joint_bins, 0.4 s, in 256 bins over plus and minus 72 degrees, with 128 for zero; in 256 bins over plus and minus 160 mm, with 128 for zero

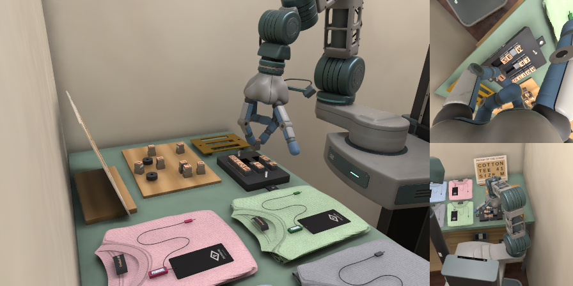R joints 75 -107 5 118 4 50 10, 406 12 77, 13 2 -99, 93 33 13, 13, tips 0 -16 157, 126 0 136, 0 15 158, 23 0 98. Torso joints 542. Base. Camera 650 702 353, -18 -91 -37, -98 19 2

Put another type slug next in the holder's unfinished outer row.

130 125 128 134 129 120 136 0 128 128 128 128 128 128 128 128 128 128 128 128 128 128 128 128
